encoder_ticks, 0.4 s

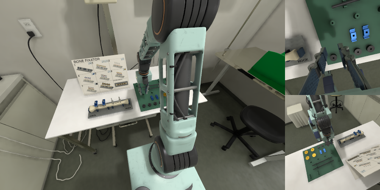R joints 4 22 2 113 -1 44 -1, 468 -18 876, 0 0 -100, -1 -100 0, 32. Torso joints 289. Base. Camera -5 115 1421, 62 -16 -76, -26 -97 0
2092,2304,2071,3339,2031,2548,2040,32,289,0,0,2048

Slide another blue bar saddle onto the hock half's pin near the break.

2180,2357,2052,3331,2035,2501,1934,32,289,0,0,2048
